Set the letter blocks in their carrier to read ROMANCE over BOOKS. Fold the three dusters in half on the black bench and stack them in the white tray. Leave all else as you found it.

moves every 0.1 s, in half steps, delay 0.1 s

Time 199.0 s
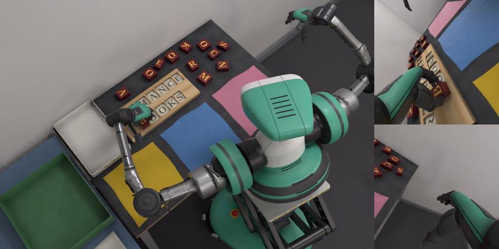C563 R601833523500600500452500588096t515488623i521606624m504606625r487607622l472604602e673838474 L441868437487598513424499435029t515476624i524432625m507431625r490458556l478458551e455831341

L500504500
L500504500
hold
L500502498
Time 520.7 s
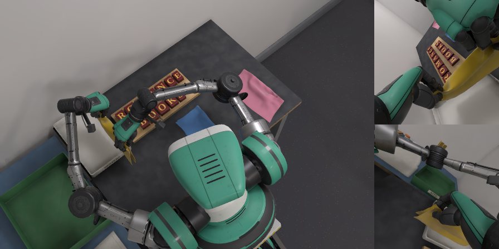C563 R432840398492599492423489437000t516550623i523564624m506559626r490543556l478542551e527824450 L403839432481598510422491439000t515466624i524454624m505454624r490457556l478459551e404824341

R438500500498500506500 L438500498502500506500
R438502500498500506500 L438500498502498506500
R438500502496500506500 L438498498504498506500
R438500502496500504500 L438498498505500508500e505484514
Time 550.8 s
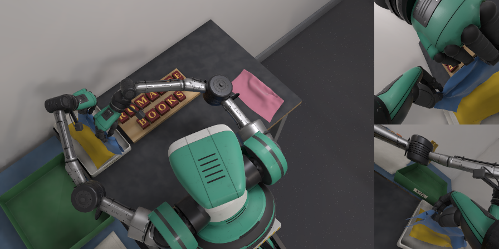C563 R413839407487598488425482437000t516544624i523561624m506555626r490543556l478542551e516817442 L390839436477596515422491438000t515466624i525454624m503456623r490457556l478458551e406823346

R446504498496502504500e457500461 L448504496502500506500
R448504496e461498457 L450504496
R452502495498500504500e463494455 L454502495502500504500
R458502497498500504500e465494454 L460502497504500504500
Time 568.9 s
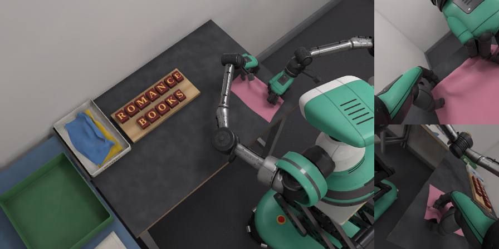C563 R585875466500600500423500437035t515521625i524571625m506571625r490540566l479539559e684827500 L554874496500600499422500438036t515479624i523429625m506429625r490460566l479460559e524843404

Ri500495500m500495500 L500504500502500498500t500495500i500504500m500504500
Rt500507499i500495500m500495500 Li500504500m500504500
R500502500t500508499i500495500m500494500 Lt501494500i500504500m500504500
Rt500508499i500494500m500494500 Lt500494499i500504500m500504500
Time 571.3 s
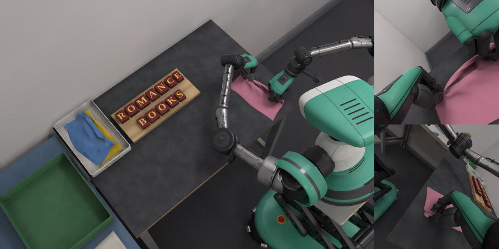C563 R585874466500600500423500437000t513542625i525556626m506559625r490540560l479540554e684827500 L555874496501600500422501438000t516470624i524456623m504457622r490460562l479460555e524844403

R500496500l500500498 L500498500t501481494l500500498
R498490498r500501498l500501498 L500490498m501505497r500499497l500500498
R492478495502498500500 L498480494t502481494l500500498
R487468491r499501499l500501499 L493470490500498502500t502481494r500499498l500499498
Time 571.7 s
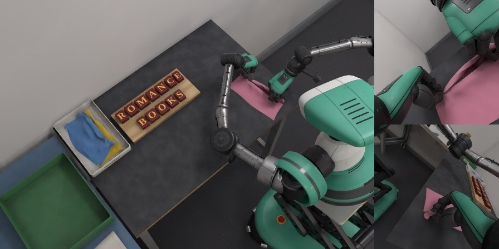C563 R585873465501600500423501436000t513542625i524556626m506559625r491541558l479540552e684826501 L554873496501600500422501438000t515469624i524456624m505457623r490459559l479459553e524843403

R487464487r499501499 L489466489t502481494r500499498
R485464487l500501499 L487464489500500502500m499506497
R483464487r500501499 L487464489500500504500t502481494r500499499
R483464487498500500500r500501499 L487464489500500504500r500499499
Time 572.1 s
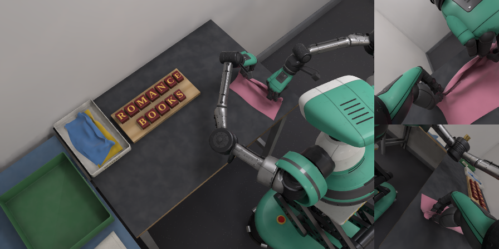C563 R582865463501600501423501436000t513542625i524556626m506559625r490542557l478541551e680824501 L552866494499600500422499437000t515468624i524456624m506456623r490458556l478458551e523841402

R483464485498500502500r500502499e482478499 L485464487500500504500
R483466485498500502500e482480499 L485466487500502504500
R481466483498500502500 L485466487502502504500
R481466483498500502500 L483466487502500504500
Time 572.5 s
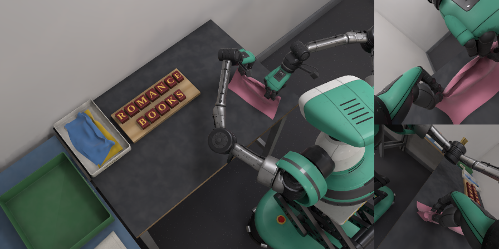C563 R578858460500600500423500436000t513542625i524556626m506559625r490543556l478542551e675820501 L549858491496600501422498438000t515468624i524456624m507456624r490457556l478458551e521837401

R481466485498500502500 L483466487500500504500
R481468485498500502500 L483466487500500506500e495476490
R481468485498500502500 L485466487e495476492
R483464485498500502500 L485464487502500504500e495480492
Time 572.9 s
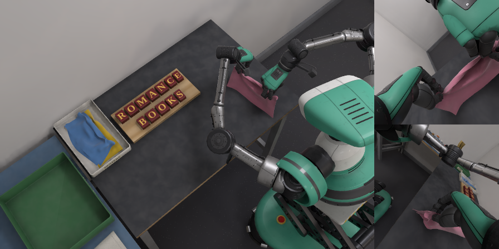C563 R573851457498600499423498436000t513542625i524556626m506559625r490543556l478542551e670817501 L545851488492600502422495437000t515468624i524456624m507456624r490457556l478458551e520833399

R485464487498500502500 L487464489502500506500e495480492
R485462491498500502500 L489464493502500506500
R489464493498500502500 L492466495502500504500
R492468495 L494468494502500504500
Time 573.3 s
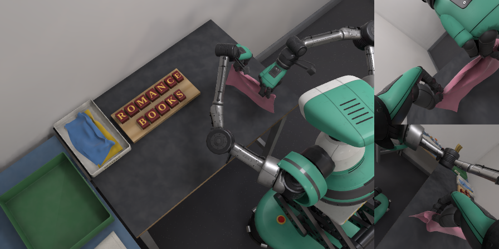C563 R569843454497600498423496436000t513542625i524556626m506559625r490543556l478542551e666814500 L542843487489599504422494437000t515468624i524456624m507456624r490457556l478458551e519829397

R493476492 L496476494
R494482494 L496482496502500502500
R496488498 L498488498
R498492498 L498492498
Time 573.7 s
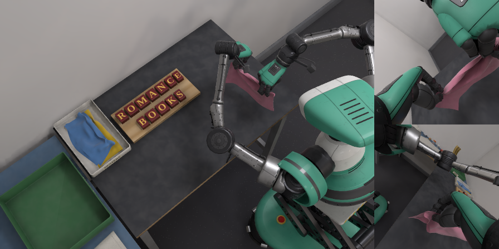C563 R568838453497600497423496436000t513542625i524556626m506559625r490543556l478542551e664812500 L540838486487599506422494437000t515468624i524456624m507456624r490457556l478458551e519826397

hold
R500498500
hold
hold
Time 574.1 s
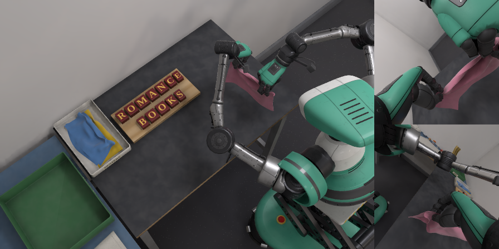C563 R568838453497600497423496436000t513542625i524556626m506559625r490543556l478542551e663811500 L540838486487599506422494437000t515468624i524456624m507456624r490457556l478458551e519826397

hold
hold
hold
hold
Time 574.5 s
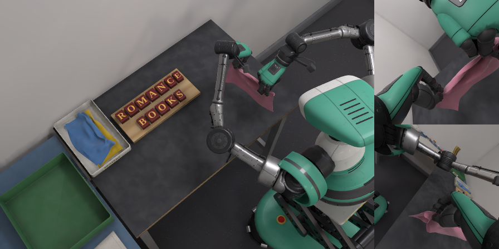C563 R568838453497600497423496436000t513542625i524556626m506559625r490543556l478542551e663811500 L540838486487599506422494437000t515468624i524456624m507456624r490457556l478458551e519826397

hold
hold
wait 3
B500501500
B502507500
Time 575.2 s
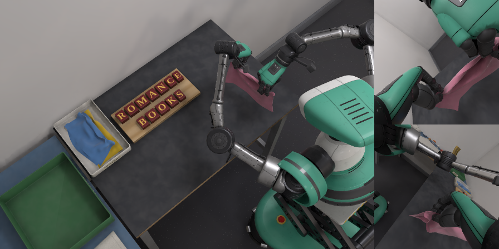C563 R568838453497600497423496436000t513542625i524556626m506559625r490543556l478542551e663811500 L540838486487599506422494437000t515468624i524456624m507456624r490457556l478458551e519826397

B505515499
R496500496500500500500 B507524498
L494500498500500500500 B509531498
B512539498
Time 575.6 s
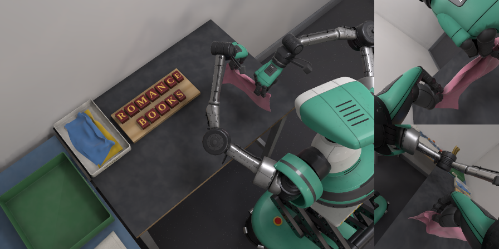C563 R563838451496600497423495437000t513542625i524556626m506559625r490543556l478542551e658811497 L535838484487599506422493437000t515468624i524456624m507456624r490457556l478458551e514826395

L500498498 B514546498
B516552497
B517556497
B519561497
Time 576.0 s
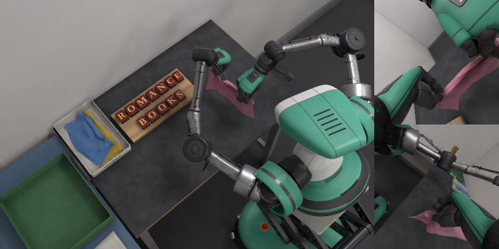C563 R544837444496600497422495437000t513542625i524556626m506559625r490543556l478542551e640812489 L517838476487599506422493438000t515468624i524456624m507456624r490457556l478458551e495825388

B520564496
B520566496
B520567496
B520567496
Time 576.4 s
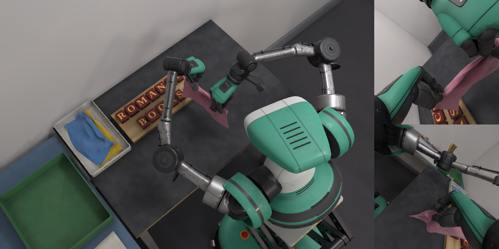C563 R518838434496600497422495438000t513542625i524556626m506559625r490543556l478542551e615811478 L492838467487599506421493439000t515468624i524456624m507456624r490457556l478458551e469825379

B520566497
B519563497
B518560496
B517555497
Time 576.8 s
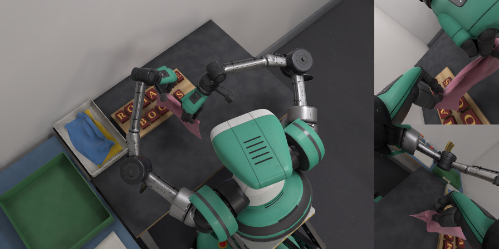C563 R491838423496600497421495439000t513542625i524556626m506559625r490543556l478542551e589811467 L465838457487599506420493440000t515468624i524456624m507456624r490457556l478458551e441825369

B516550497
B513543498
B511536498
B509529499
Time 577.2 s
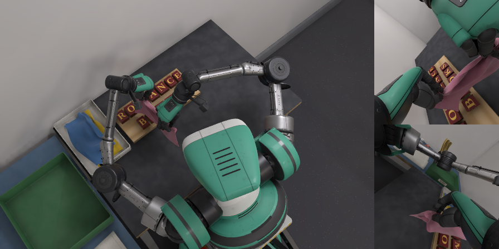C563 R470838416496600497420496440000t513542625i524556626m506559625r490543556l478542551e568811458 L444838449487599506420493440000t515468624i524456624m507456624r490457556l478458551e420825362

B506521499
B503512499
hold
hold
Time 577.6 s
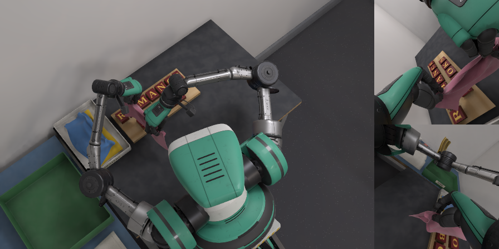C563 R461838412497600497420496440000t513542625i524556626m506559625r490543556l478542551e559811455 L435838446487599506420494441000t515468624i524456624m507456624r490457556l478458551e411826359

hold
hold
hold
hold
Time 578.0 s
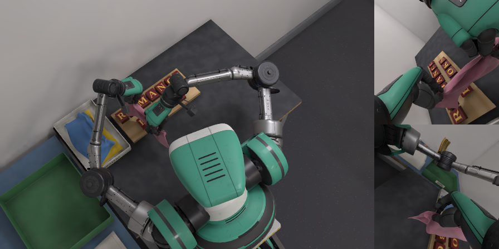C563 R462838413496600497420495440000t513542625i524556626m506559625r490543556l478542551e559811455 L436838446487599506420493441000t515468624i524456624m507456624r490457556l478458551e411825359

hold
hold
hold
hold
